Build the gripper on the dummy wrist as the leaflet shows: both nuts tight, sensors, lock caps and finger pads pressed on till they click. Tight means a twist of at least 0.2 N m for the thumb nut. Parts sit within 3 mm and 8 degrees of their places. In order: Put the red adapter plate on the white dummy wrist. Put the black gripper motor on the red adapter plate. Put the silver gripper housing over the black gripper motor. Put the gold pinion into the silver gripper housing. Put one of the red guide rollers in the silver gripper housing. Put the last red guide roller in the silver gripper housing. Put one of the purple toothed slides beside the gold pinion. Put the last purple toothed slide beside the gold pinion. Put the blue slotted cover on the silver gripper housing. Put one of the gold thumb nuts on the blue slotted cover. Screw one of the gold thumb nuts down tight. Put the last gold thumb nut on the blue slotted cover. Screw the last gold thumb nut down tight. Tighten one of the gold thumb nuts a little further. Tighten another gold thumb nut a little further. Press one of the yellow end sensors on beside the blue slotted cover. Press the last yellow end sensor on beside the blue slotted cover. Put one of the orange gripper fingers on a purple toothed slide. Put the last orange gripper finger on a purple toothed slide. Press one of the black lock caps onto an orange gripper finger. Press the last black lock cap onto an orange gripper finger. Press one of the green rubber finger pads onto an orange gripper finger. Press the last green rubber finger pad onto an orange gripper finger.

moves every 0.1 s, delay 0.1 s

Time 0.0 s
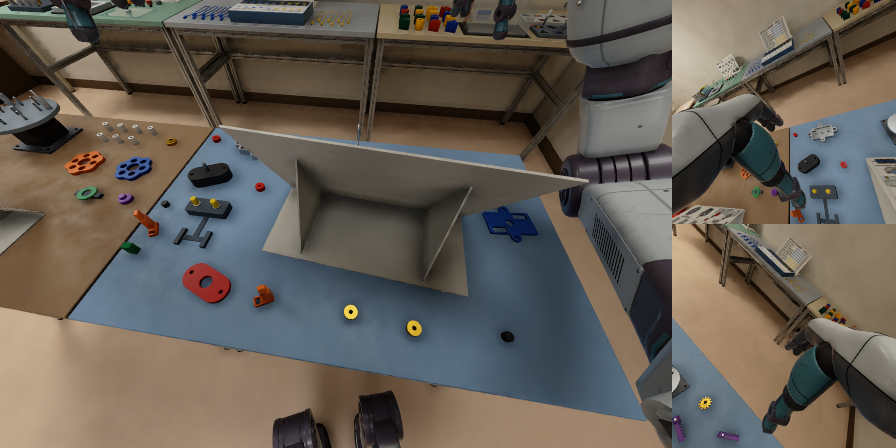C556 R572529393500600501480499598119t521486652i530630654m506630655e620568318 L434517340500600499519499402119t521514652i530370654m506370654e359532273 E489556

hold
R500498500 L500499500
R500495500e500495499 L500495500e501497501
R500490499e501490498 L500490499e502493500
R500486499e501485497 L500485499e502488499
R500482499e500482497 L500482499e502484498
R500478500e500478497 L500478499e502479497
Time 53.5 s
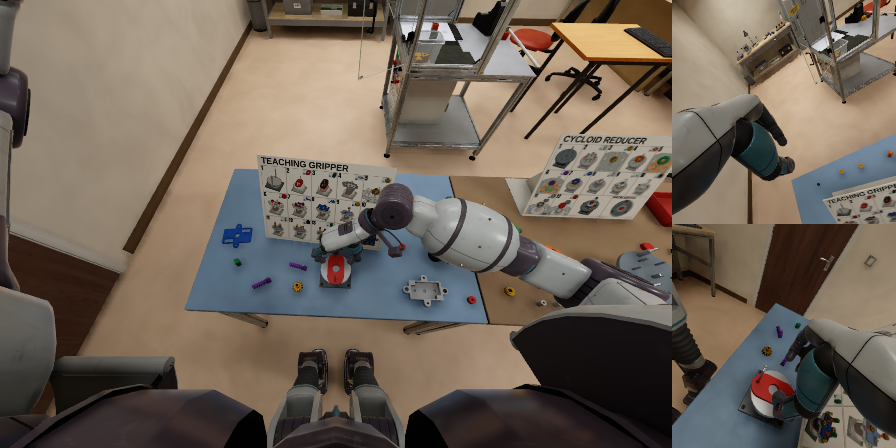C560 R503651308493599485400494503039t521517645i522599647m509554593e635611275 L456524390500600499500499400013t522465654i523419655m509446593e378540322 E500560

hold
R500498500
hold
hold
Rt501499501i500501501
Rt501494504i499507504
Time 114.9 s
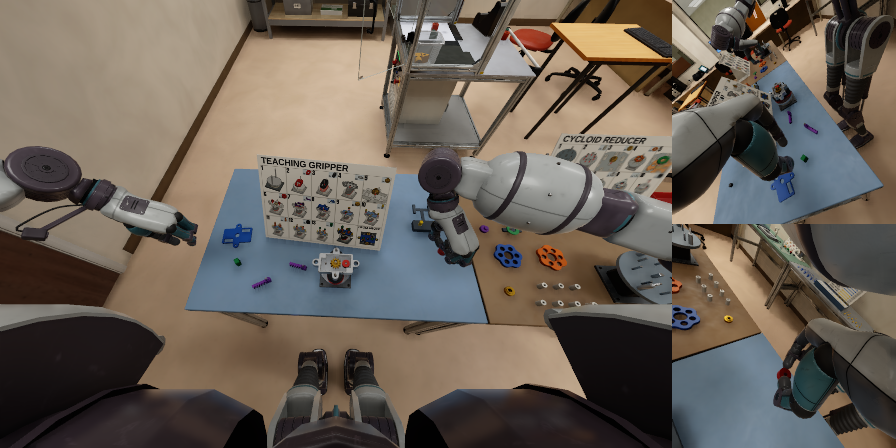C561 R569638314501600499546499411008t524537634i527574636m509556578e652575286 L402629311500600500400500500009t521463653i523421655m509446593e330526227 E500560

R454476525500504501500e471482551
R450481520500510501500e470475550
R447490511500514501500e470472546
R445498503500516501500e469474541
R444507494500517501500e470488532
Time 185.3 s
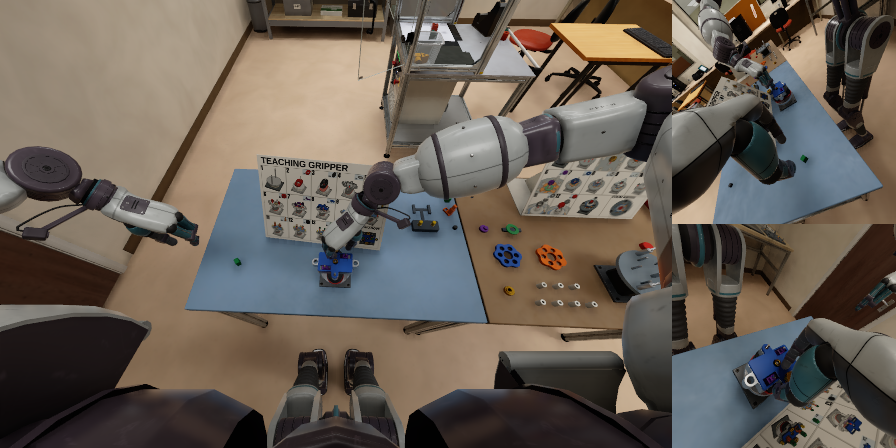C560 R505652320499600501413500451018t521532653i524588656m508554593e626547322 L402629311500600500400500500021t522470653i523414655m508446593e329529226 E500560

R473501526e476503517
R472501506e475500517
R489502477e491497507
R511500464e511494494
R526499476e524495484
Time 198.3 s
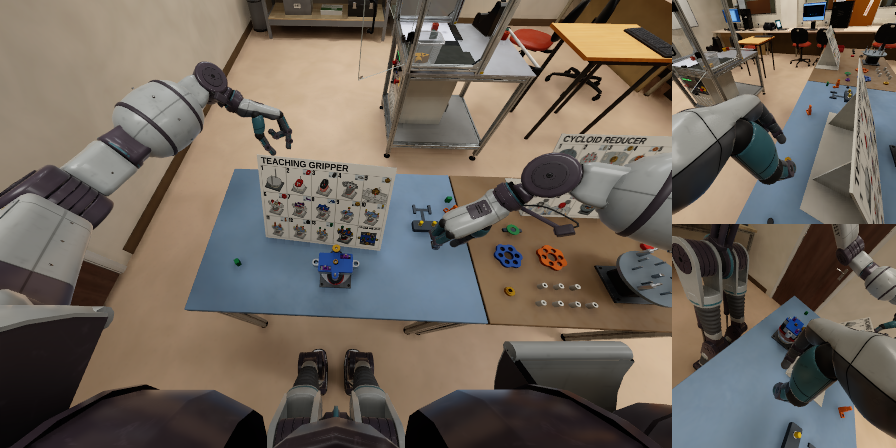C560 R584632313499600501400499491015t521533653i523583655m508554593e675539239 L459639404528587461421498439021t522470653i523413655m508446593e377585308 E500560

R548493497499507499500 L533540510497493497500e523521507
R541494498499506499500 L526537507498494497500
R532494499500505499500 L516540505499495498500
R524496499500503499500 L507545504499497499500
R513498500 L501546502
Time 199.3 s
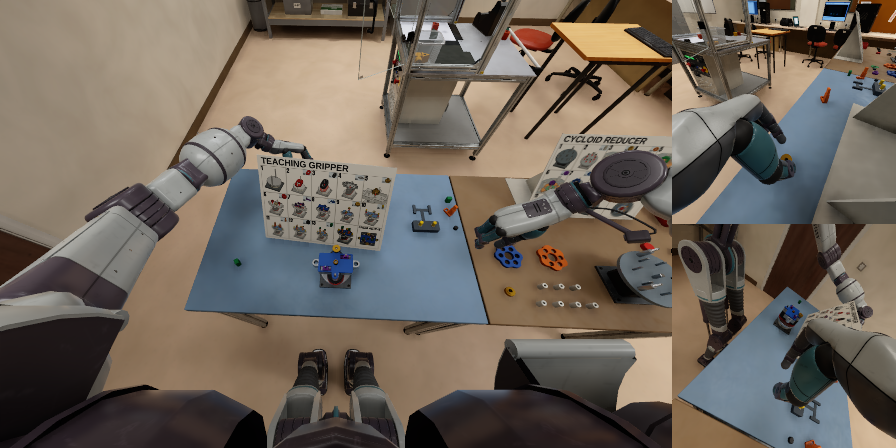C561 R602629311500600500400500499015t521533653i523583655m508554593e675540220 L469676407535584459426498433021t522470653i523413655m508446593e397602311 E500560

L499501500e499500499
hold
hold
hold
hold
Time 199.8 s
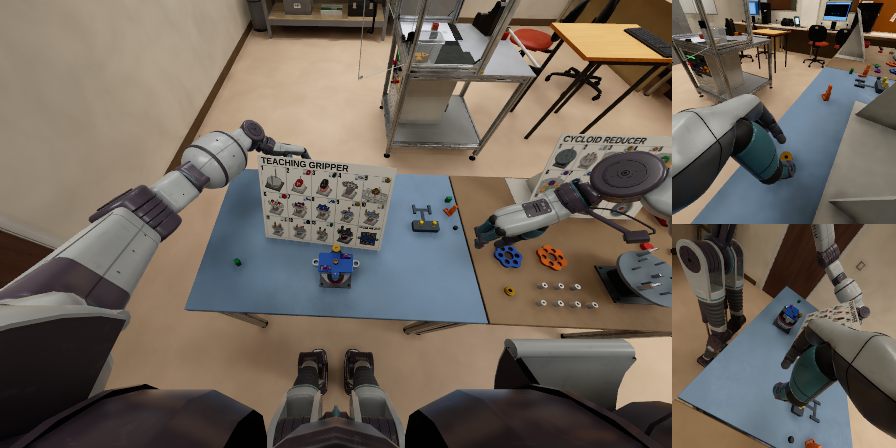C560 R602630311500600500400500500015t521533653i523583655m508554593e675541220 L469676407535585460426499433021t522470653i523413655m508446593e397602311 E500560

hold
hold
hold
R500500499
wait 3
L501507499
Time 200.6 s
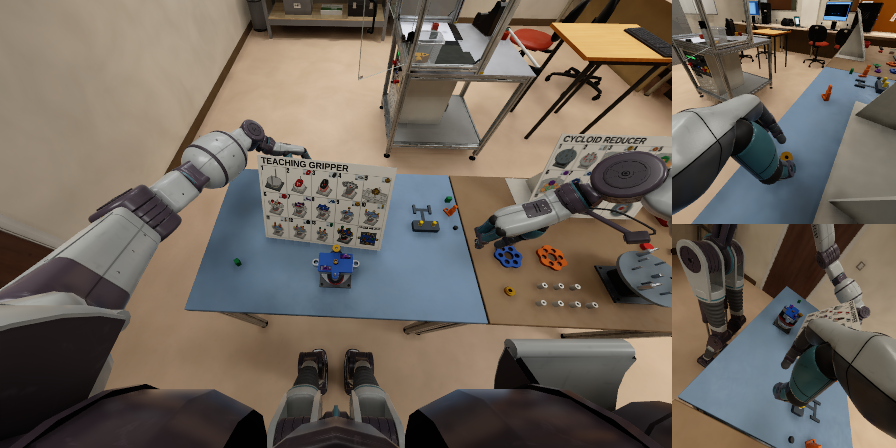C560 R602630311500600500400500500015t521533653i523583655m508554593e675541220 L469676407535585460426499433021t522470653i523413655m508446593e397602311 E500560

L501513498
L502516498
L501511500500501500500
L501506500
hold
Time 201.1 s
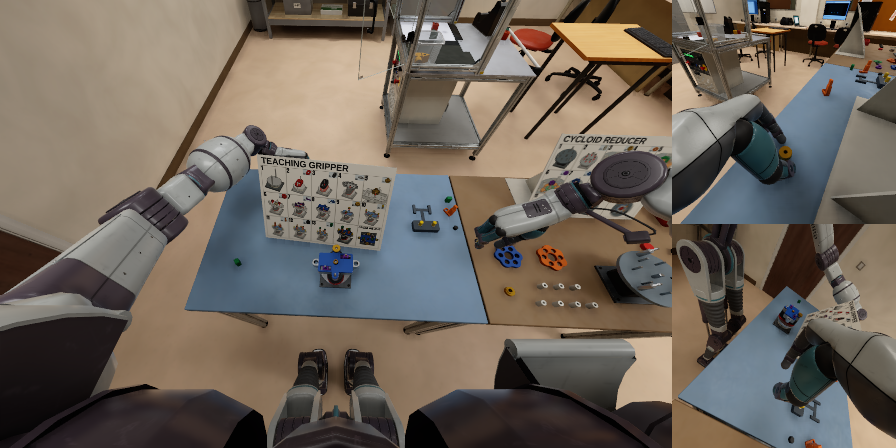C560 R602630311500600500400500500015t521533653i523583655m508554593e675541220 L469681407535585460426499433021t522471653i523414655m508446593e400604312 E500560

Lt499500500
hold
Ri500501500 L500502500t498500500
Rt500495501i500507501m500500505 Li499499500
Rt499481503i501519503m499507527
Rt500469502i505534501m498535553 Lt498500500
Rt501465498i506537497m498562552
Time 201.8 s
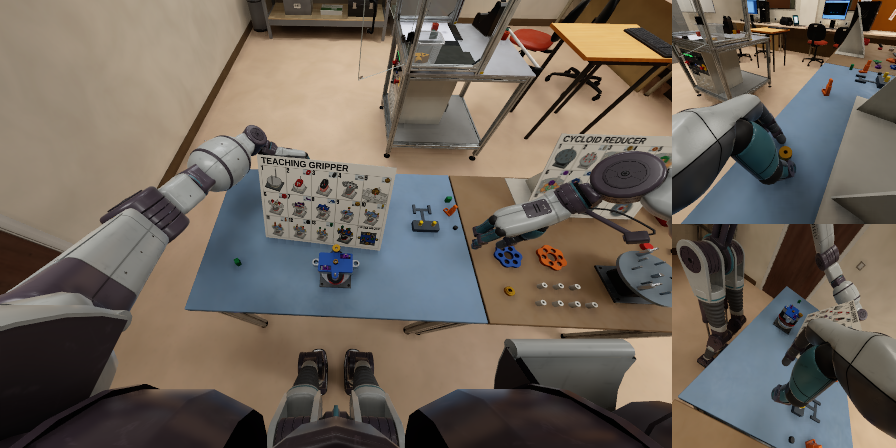C560 R602630311500600500400500500047t521515656i524603658m507562623e675541220 L469681407534585459425498433021t522471653i522414654m508446593e400604312 E500560

Rt501471496i509526496m499560532
Rm504542509 Lt497500500i499499501
Ri504504499m503521500
hold
hold
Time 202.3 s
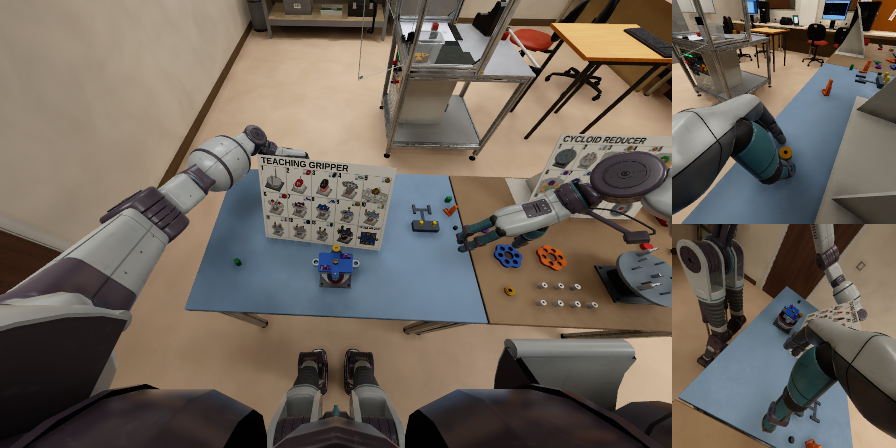C560 R602630311500600500400500500119t522486652i533630654m509629654e675541220 L469681407535585460426499433020t521471653i522414655m508446593e400604312 E500560

Rt500506501i500498500m500498500 L499503499500499500500t499498500i500503500
Rt500510501i500495501m500493500 L499504499t500495500i501507500
Rt500512501i500492501m500490500
Rt499511500i500491500m500489500 Lt500494500i501508500
Rt499510500i500490500m500489500 L500504499t499495500i501507500
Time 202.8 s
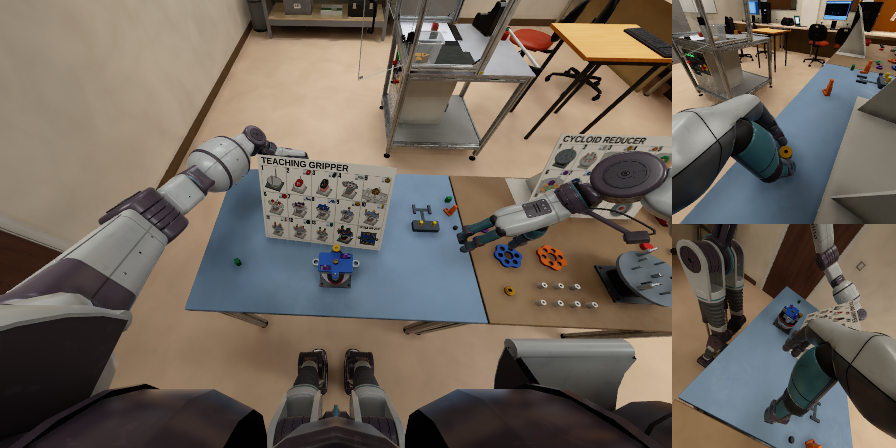C560 R602630311500600500400500500097t522501653i533619655m509618654e675541220 L469681407535585460426499433013t523467654i523421656m508446593e399604311 E500560

Rt500511500i500490500m500489500 Lt499495500i501507500
Rt500511500i500490500m500489500 Lt498494499
Rt500511500i500489500m500489500 Lt498496498i500505498m500500499
Rt500511500i500489500m500489500 L500503499t499492498i501508497m500500497
Rt500510500i501489500m500489500 L500499499t499489497i501511496m500501496
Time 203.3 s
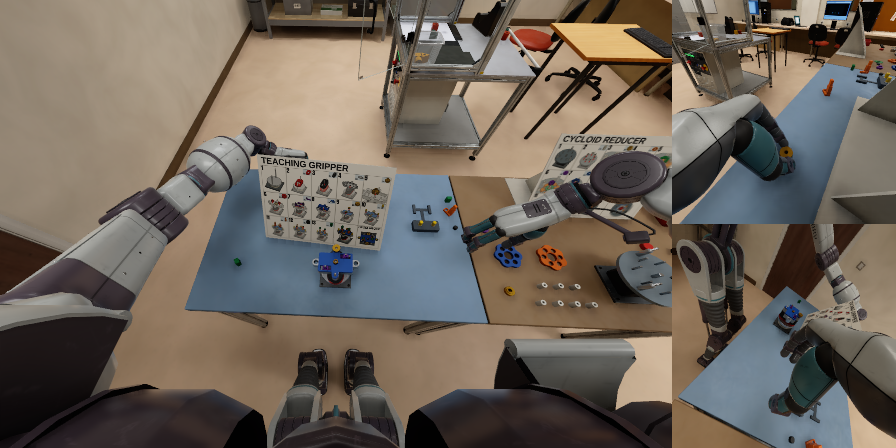C560 R602630311500600500400500500063t521518653i533602655m509600654e675541220 L469681407535585460426499433010t523465653i524425655m508446591e399604311 E500560

Rt500509500i500489500m500489500 L499486499t500490498m500500496
Rt500508500i500489500m500489500 L498470499t500491498i501509498m500500496
Rt500508500i500489500m500489500 L489455498t501492498i501507498m500500496e472482495
R500500499t500509500i500489500m500494500 L479452493t501493498m500500496e466479492
Rt500503500i500495500m500496500 L466457489i501508498m500500496e462481486
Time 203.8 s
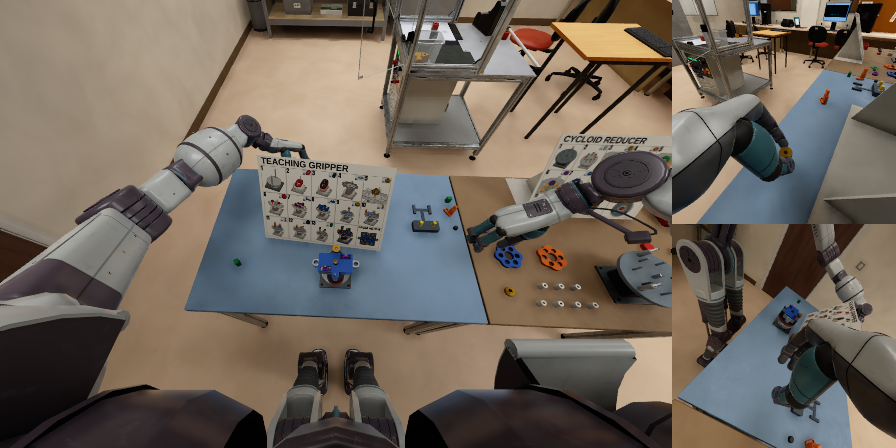C560 R602629311500600500400500500036t521529653i534586655m509586654e675541220 L465666405535585460426499432009t522465653i524425655m509446586e388598308 E500560

Rt500503500i500496500m500497500 L457465486t501491498m500500496e462484481
Rt500499500m501500500 L450473484t501490498i502510497m500500496e463485479
Rt500504499i500496499m500499499 L448475483m500500496e465485477
Rt500502500i500499500m500499500 L449476481m500499497e467484476
Rt500502500i500499500 L451478476
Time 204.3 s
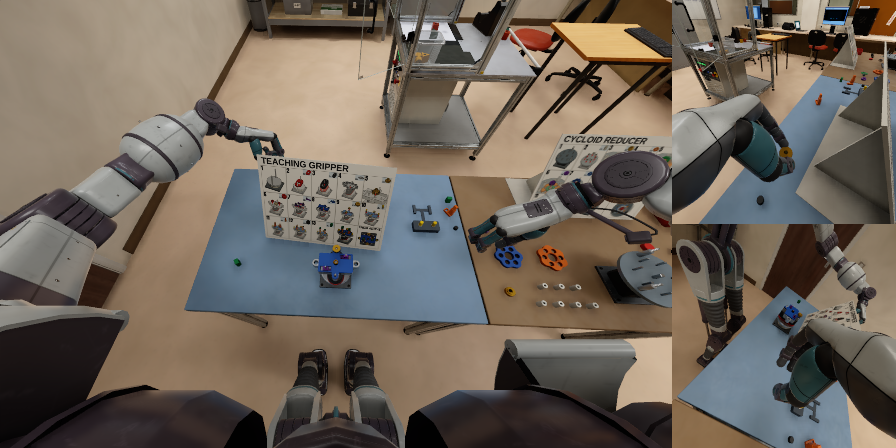C561 R602629311500600500400500500029t521533653i534581654m509583654e675541220 L439649396535585461426499432010t522465653i524425655m509445579e370590297 E500560

Rt500504499i500498500m500498500 L457482467m500499499
Rt500499500i500501500m500501500 L465487457
Rt500500501m500500501 L476493449
Rt500499501i500502500m500500501 L485496444e465483454
Rm500499500 L491499442
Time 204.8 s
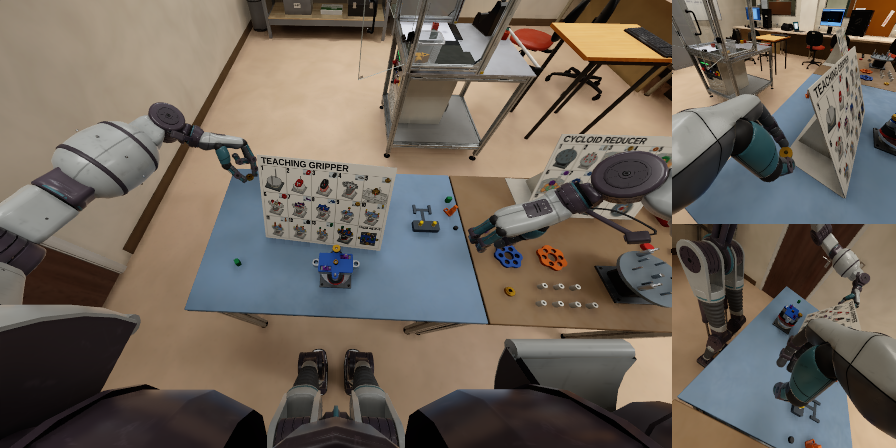C560 R602629311500600500400500500028t521534654i534582655m509583655e675540220 L425644372535585461426499432010t522465653i524425655m509444579e351582276 E500560

L492500441
L495501441
L500501442500501500500
L513500445499502500500
L526500450499502499500e489481478
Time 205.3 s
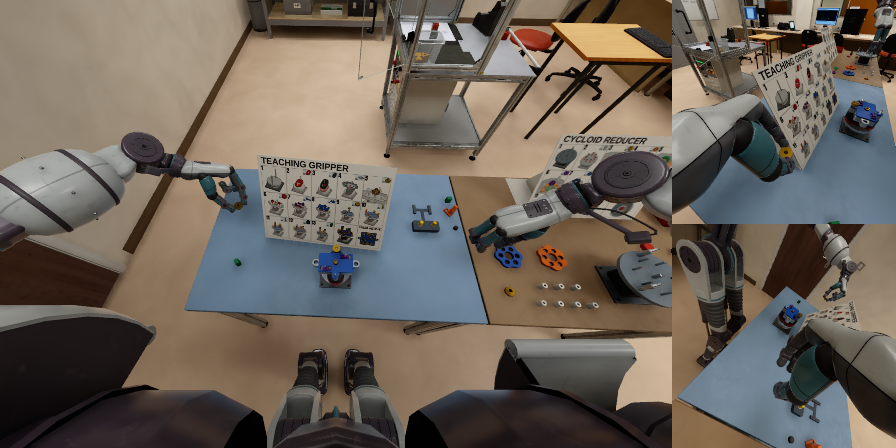C560 R602629311500600500400500500028t521534654i534582654m509582654e675541220 L425644345534585460426498433010t522465653i524425655m509444579e338571254 E500560

L539500459499503499500
L547499466499503500500t503489498
L552499470499503500500
L552498472500503500500
L552498472
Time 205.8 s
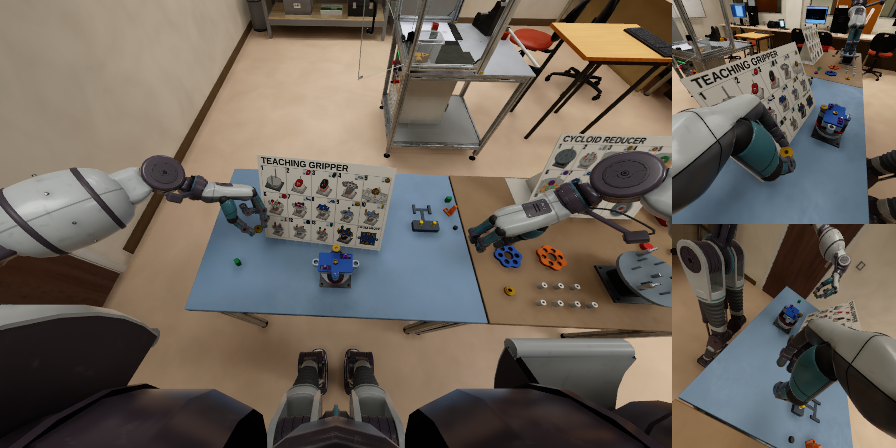C561 R602630311500600500400500500028t521534654i534582654m509582654e675541220 L451643325531585458422498438010t524465653i524425655m509444579e338571253 E500560

L552498472500502499500t500490497i501509497
L552498472500503500500
L552498472500503500500e512520518
L552498472500503500500
L552498473
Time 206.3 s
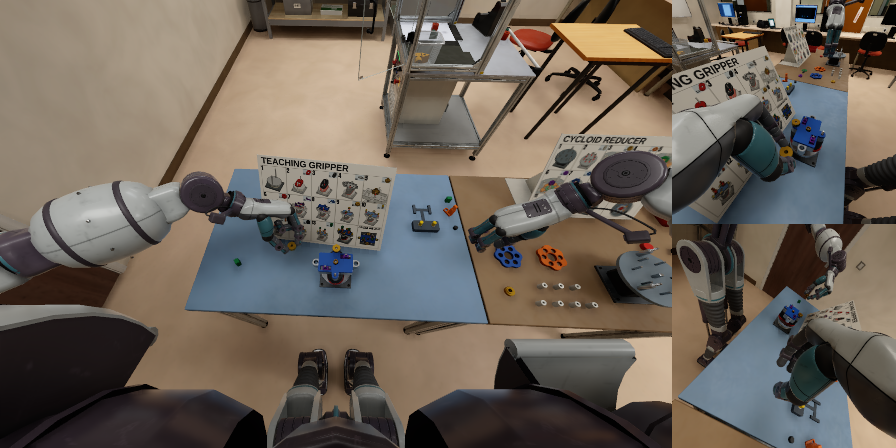C560 R602629310500600500400500500028t521534654i534582654m509582654e675540220 L475642312529585456419497441010t524464653i524425655m509444579e344581260 E500560

R500499500 L552498473500502500500
L550501473500502500500
L543508476500502500500
L534514482500502499500
L520519489
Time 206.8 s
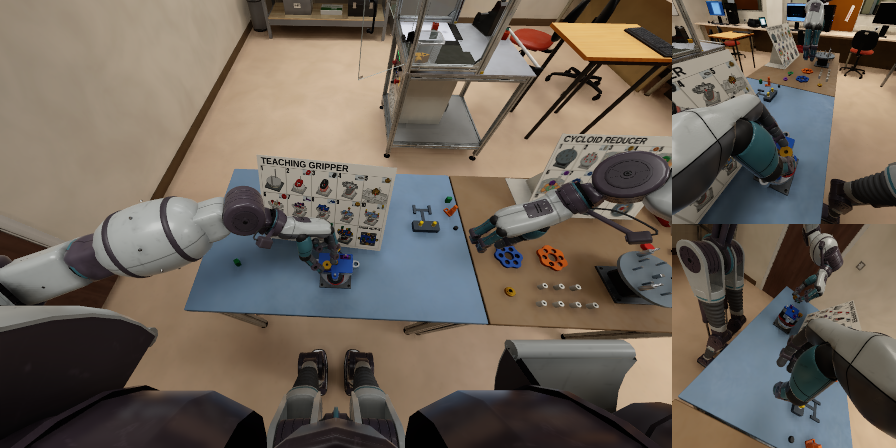C560 R602629310500600500400500500028t521534654i534582654m509582654e675540220 L500646299527585455417497444010t524464653i524425655m509444579e355597269 E500560

L508520495
L501514499
Lt500493499i501507499
Lt499496499i500505499m500500502
Lm500501503
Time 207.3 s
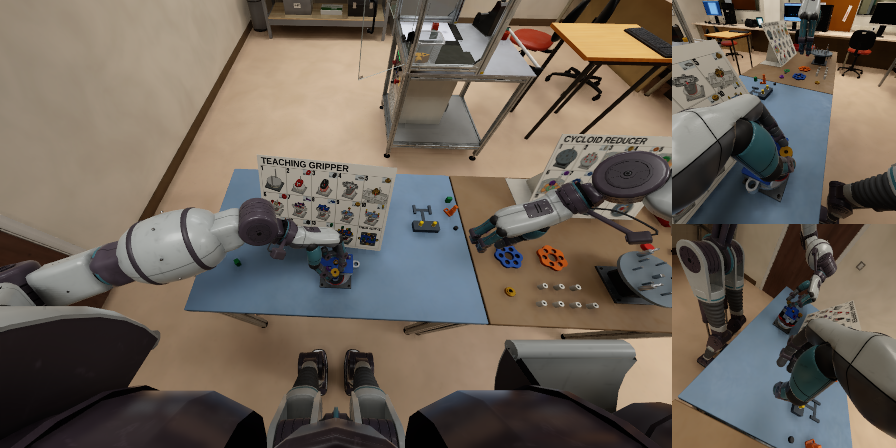C560 R602629310500600500400500500028t521534654i534582654m509582654e675541220 L501650298528585455417497444010t523465653i524424655m509444579e358601268 E500560

Lm500501504
hold
hold
L500500500501500500500
L500500500502500498500
L500501500
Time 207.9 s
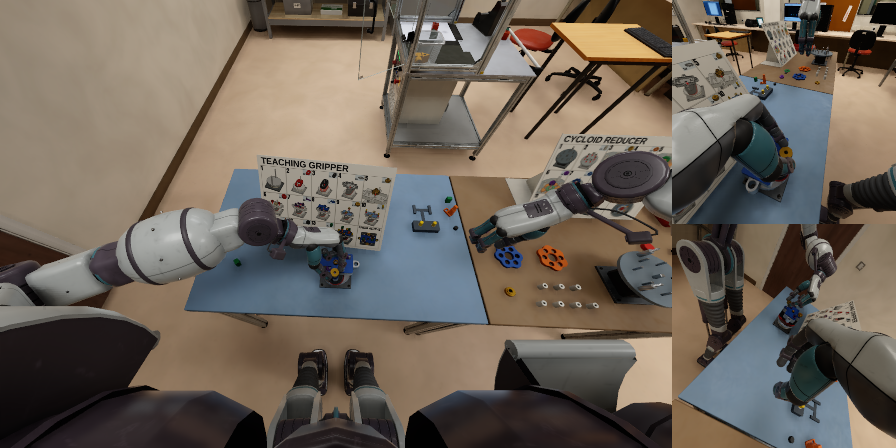C560 R602629310500600500400500500028t521534654i534582654m509582654e675540219 L501650298528585455417498444010t523465653i524425655m509445583e357600267 E500560

L500503500
L500503500
L500503500
L500502500
L501502500
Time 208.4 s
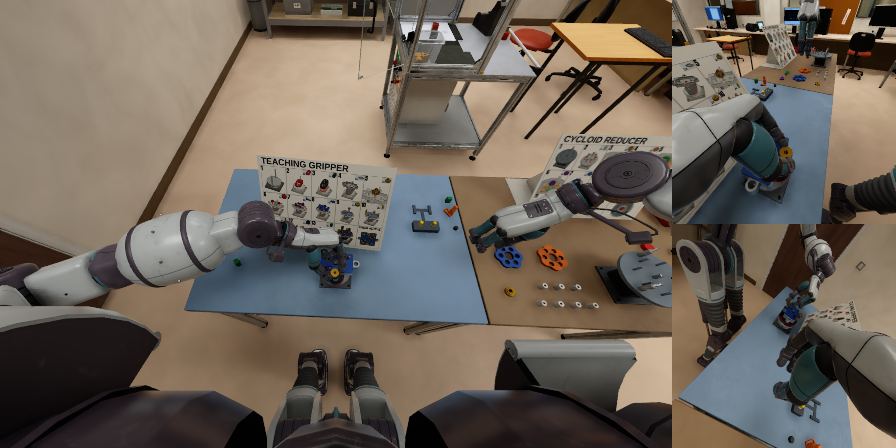C560 R602629310500600500400500500028t521534654i534582654m509582654e675540219 L501652298529585456417500444010t523465653i524425655m509445583e357601267 E500560

L500502500
L500503500
L500503500
L500503500
L500502500
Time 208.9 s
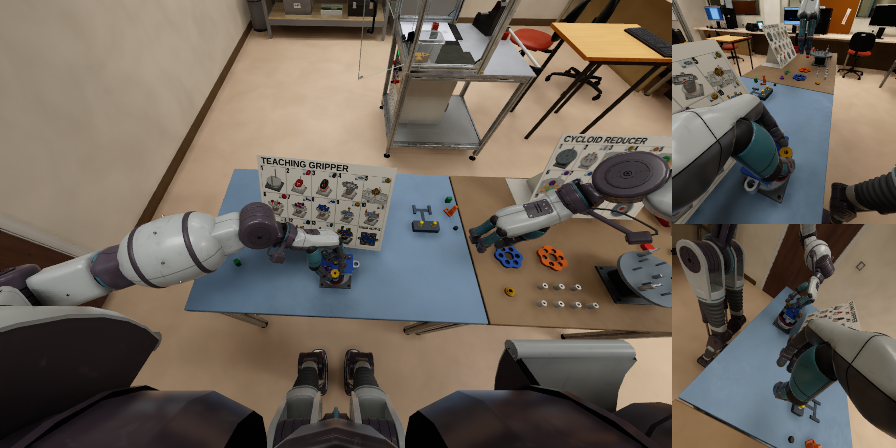C560 R602629310500600500400500500028t521534654i534582654m509582654e675540219 L501653298529585456417500444010t523465653i524425655m509445583e357601266 E500560

L500502500
hold
L500501500
L500501500
hold
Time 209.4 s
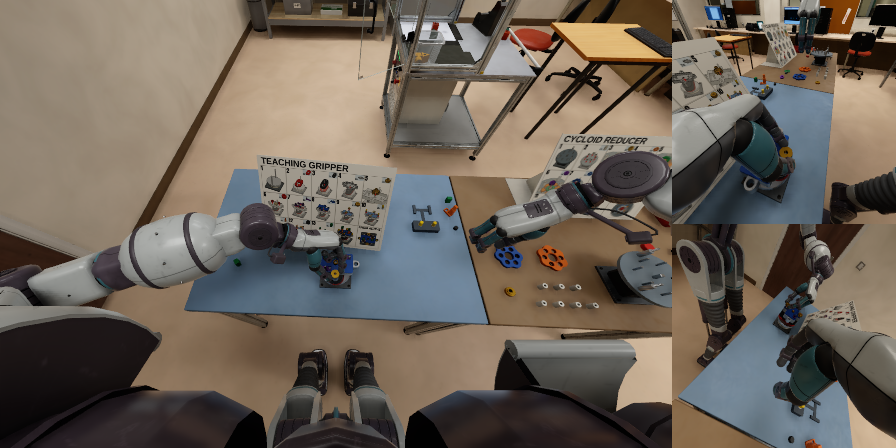C560 R602629310500600500400500500028t521534654i534582654m509582654e675540220 L501654298529585456417500444010t523465653i524424655m509445583e358602266 E500560

hold
Lt501496499i501504499m500500501
Lt500499500i500501500
Lt500501500i500499500m500500499
Lm500500499
Lt500501500i500499500
Lt500501500i500499500
Lt500503500i499497500
Lt500504500i499496500
Lt500503500i499496500m500500503
Lt499500500i500496499m500502504
